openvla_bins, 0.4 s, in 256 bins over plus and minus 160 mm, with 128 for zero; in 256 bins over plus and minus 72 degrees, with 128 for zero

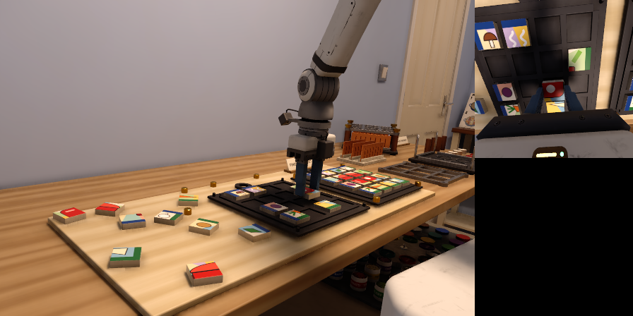R 156 67 836, -6 97 22, 73 -11 67, 41. Base. Camera 292, 6 -98 -21

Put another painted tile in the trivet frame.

128 137 130 128 128 128 74 128 128 128
